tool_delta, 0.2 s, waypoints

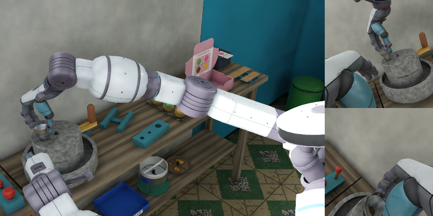R -390 707 962, 0 100 -1, -88 1 48, 49, tips 21 18 153, 30 90 155, 5 87 155. L -310 751 747, -8 90 42, 59 38 -71, 119, tips 21 14 152, 29 -130 153, 6 -130 155. Base. Camera 1722, 1 55 84, 100 -2 0

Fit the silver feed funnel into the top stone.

R499501517500499500485t500511499i500493499m500495499 L500500500500500498500t500500500i499499500m500500500 B500500500
